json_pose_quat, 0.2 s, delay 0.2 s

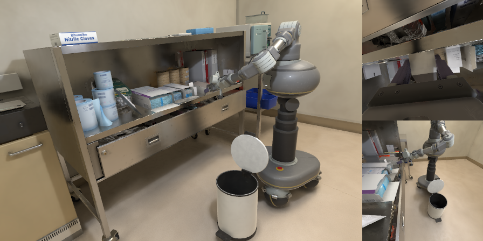R 511 -193 789, 44 -79 -42, 87 49 0, 61. Camera 660 1454 1180, 5 -93 -35, -100 -2 -9
{"arm": {"position": [0.511, -0.193, 0.789], "rotation": [0.463, 0.426, 0.728, -0.271], "gripper": 0.061}}

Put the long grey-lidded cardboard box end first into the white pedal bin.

{"arm": {"position": [0.491, -0.157, 0.824], "gripper": 0.058}}
